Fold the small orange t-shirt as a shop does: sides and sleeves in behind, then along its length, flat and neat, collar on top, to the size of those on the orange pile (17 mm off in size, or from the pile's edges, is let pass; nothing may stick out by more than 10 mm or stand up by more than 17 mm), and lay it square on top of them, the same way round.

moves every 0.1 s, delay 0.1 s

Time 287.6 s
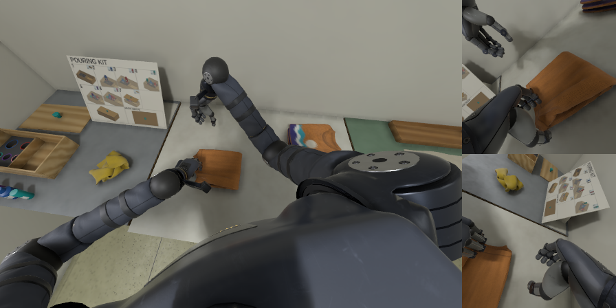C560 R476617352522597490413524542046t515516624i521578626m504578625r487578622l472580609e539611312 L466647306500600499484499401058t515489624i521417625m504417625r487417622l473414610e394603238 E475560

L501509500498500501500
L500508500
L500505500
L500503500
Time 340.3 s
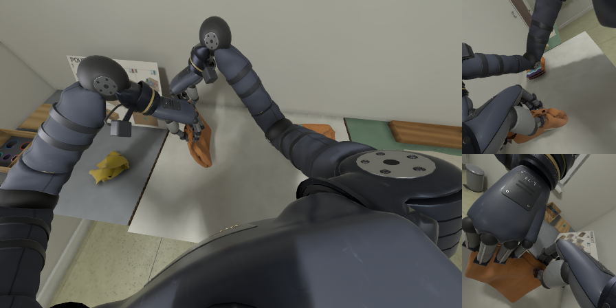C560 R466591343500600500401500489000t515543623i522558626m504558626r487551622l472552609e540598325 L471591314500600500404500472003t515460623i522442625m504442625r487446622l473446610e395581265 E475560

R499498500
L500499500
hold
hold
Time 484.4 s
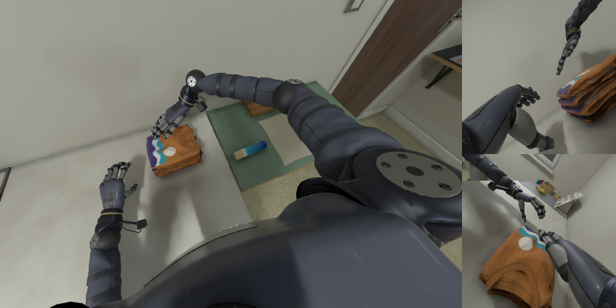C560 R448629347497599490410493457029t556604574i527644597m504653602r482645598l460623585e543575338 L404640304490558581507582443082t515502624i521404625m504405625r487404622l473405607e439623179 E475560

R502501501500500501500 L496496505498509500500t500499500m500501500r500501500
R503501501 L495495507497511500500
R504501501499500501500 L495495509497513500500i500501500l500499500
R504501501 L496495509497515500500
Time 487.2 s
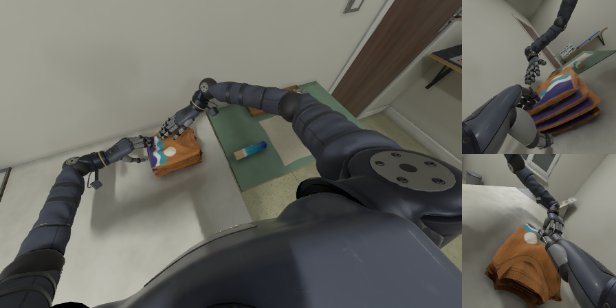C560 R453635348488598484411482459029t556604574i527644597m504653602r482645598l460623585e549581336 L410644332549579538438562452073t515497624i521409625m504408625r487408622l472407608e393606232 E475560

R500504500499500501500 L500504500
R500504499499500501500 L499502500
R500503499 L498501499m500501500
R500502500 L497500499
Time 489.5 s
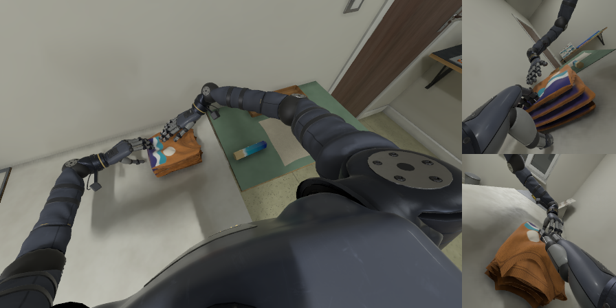C560 R453639348485597482411479460029t556604574i527644597m504653602r482645598l460623585e549584335 L408646331549579538438562452073t515497624i521409626m504409626r487408622l472407608e394606232 E475560

R500510500499500502500 L500502500
R500510500
R500510500 L500502500i500500499
R500508500 Lr500501500
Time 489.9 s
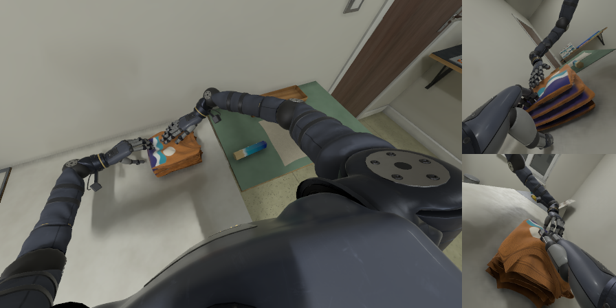C560 R452644348483597480411476460029t556604574i527644597m504653602r482645598l460623585e547587333 L408646331549579538438562452073t515497624i521409626m504408625r487408622l472407608e394606232 E475560

R500507500 Lm500504500
R501507501
R502506501 Lm500505500
R502504501
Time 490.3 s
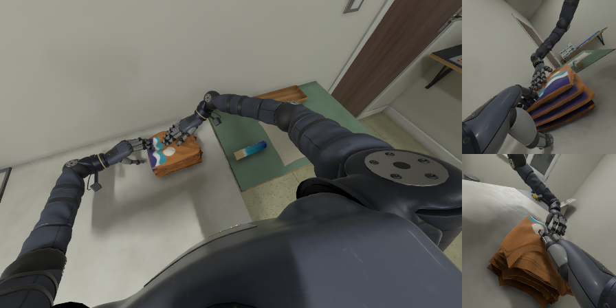C560 R452647348483597480411476460029t556604574i527644597m504653602r482645598l460623585e547588332 L408646331549579538438562452073t515497624i521409625m504408625r487408622l472407608e394606233 E475560

R503502502500501500500 Li500501501
R504501502
R504500502500500500500
R504500502m501500501 Lm500506500r500501500
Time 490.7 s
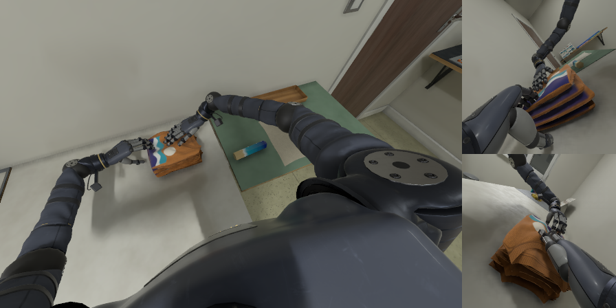C560 R454648349482596480411476461029t556604574i527644597m504654601r482646597l460623585e548589332 L408646331549579538438562452073t515497624i521409625m504408625r487408622l472407608e394606233 E475560

R505501503r500499501
R506501503m501499501
R506500503m501500500r500498501
R504500503m500501499 Lr500502500
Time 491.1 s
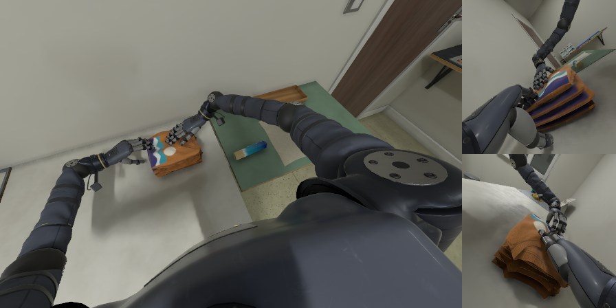C560 R456648350482596480411476460030t556604574i527644597m505654602r482646597l460623585e549589332 L408646331549579538438562452073t515497624i521409626m504408625r487408622l472407608e394606233 E475560

R503501502m500501498
Rm499501498
Rm499500499r500499502
Rm499498501 Lm499506500
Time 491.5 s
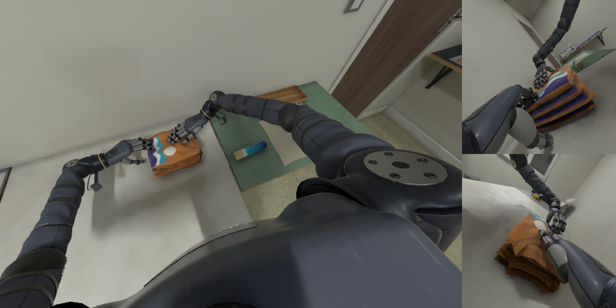C560 R457648350482596480411476460030t556604574i527644597m505655600r482645596l460623585e550589332 L408646331549579538438562452073t515497624i521409626m504409625r487409622l472407608e394606233 E475560

Lr501500500
Rm499497502
Rm500498502r500498502 Lm500506500
Rm500497503 Li499501499
Rm500497504r500498502 Lr499500500
R501500501
R502500502 Li500501500
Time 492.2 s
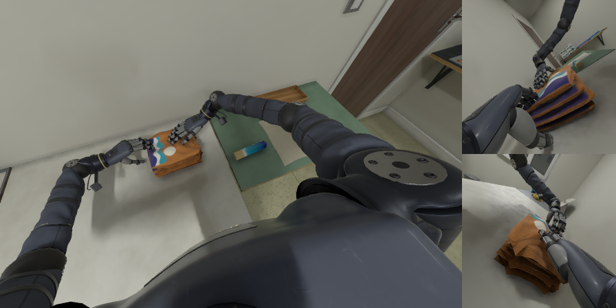C560 R457648350482596480411476460029t556604574i527644597m504652602r482645597l460623585e550589332 L408646331549579538438562452073t515497624i520409625m504409625r488409622l472407608e394606233 E475560

R503501502500500499500m500499502
R505501503m500500501
R506501504m500500501r500499502 Li501501501
R506500504501500498500 Li501500501m501506500
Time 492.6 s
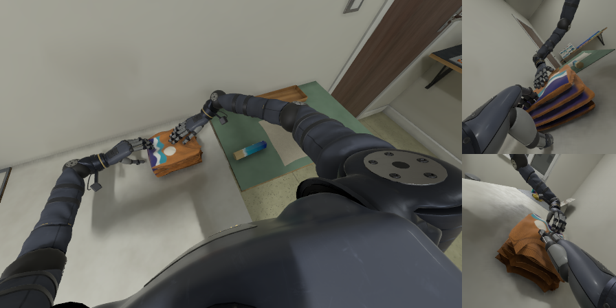C560 R459648351483596480411476460029t556604574i527644597m504653602r482644598l460623585e551588332 L408646331549579538438562452072t515497624i520410625m504409625r487409621l472407608e394606233 E475560

R507500504 Lr500499500
R507500505
R506501504500500498500r500499501
R506500504
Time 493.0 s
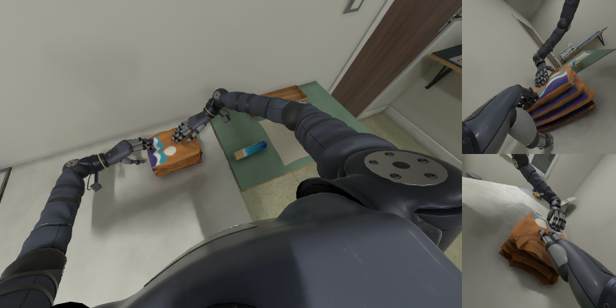C560 R462648353484597481411478460029t556604574i527644597m505654602r483644598l460623585e553588333 L408646331549578538438562452073t515497624i521409626m504409625r487408621l472407608e394606233 E475560

R506500505501500498500 Lm500506500
R506500505501500498500r499500500
R506500505501500498500m499499501 Lr500501500
R506500505501500498500
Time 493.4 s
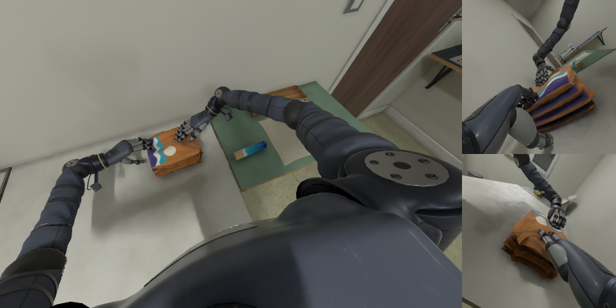C560 R464648355486597482411480460029t556604574i527644597m504653603r483644598l460623585e554586333 L408646331549579538438562452073t515497624i521409626m504409625r487408621l472407608e394606233 E475560

R506499505501500498500r500499500
R506499505500500498500m500501499
R506499505500500498500 Lm499506500
R506499505501500498500r500501499 Li500500499
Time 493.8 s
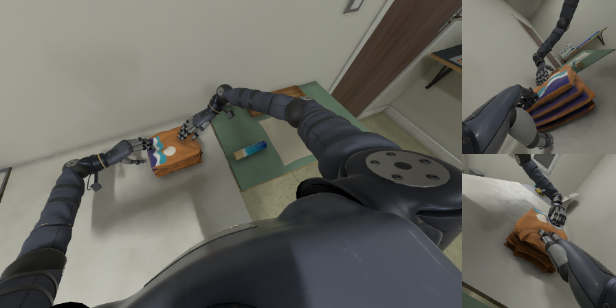C560 R467647357489598483410483459029t556604574i527644597m504653603r482644598l460623585e555585334 L408646331549578538438562452072t515497624i521409626m504409625r488409621l472407608e394606233 E475560

R506499505501500498500
R506499505
R506498506501499498500
R505498506
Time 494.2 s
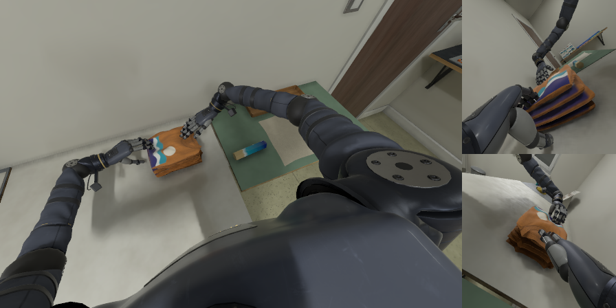C560 R470647359491598484410485459029t556604574i527644597m504654602r482645597l460623585e556584334 L408646331549579538438562452073t515497624i521409625m504409625r488409621l472407608e394606233 E475560

R504498504501500498500 Li500500501
R504496504
R504493504501500498500
R503492503
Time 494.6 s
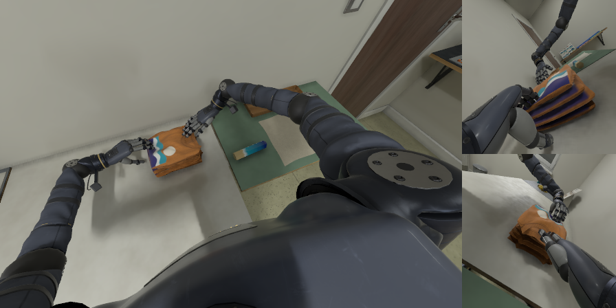C560 R473646361494599486410489458029t556604574i527644597m504654602r482645597l460623585e556582335 L408646331549578538438562452073t515497624i521409625m504409625r488409621l472407608e394606233 E475560

R502491502500500498500 Lm500505500
R501490502501500498500
R501489501
R501490500501499499500 Lm501505500
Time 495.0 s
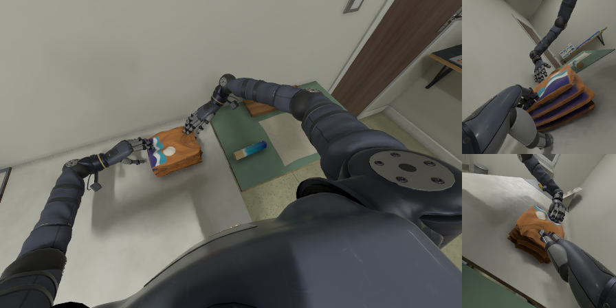C560 R474641363497599488410492458029t556604574i527644597m504654602r482645597l460623585e558579336 L408646331549578538438562452073t515497624i521409626m504409625r488409621l472407608e394606233 E475560

R501490501501499499500
R500490501501500499500
R500492501501500499500
R500494500
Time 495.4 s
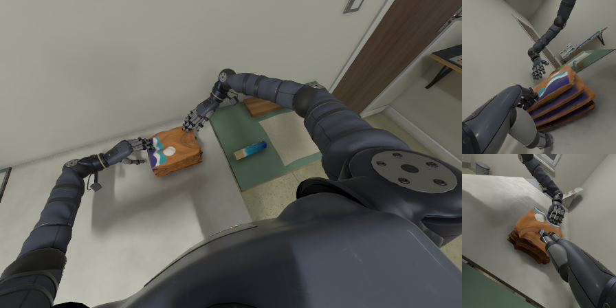C560 R474637363498599489410494457029t556604574i527644597m504654602r482645597l460623585e559577337 L408646331549578538438562452073t515497624i521409626m504409625r488409621l472407608e394606233 E475560

R500496500
Li499501499
Lm499505499
hold
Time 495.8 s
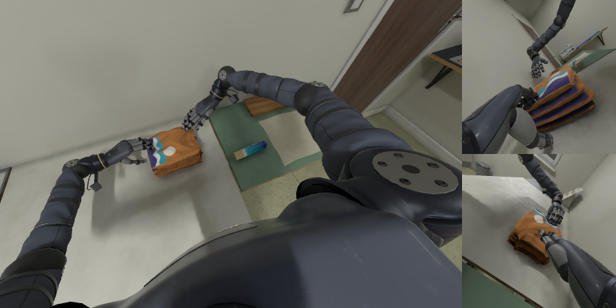C560 R474635363499599490410494457029t556604574i527644597m504654602r482645597l460623585e559576337 L408646331549578538438562452072t515497624i521409625m504409625r488409621l472407608e394606233 E475560

hold
Lm500505500
hold
Li501500501
hold
Li501500501m500505501
hold
R499500499 L500500500
R497499496 L501498500
R495499492499500502500 L501495500e495496498
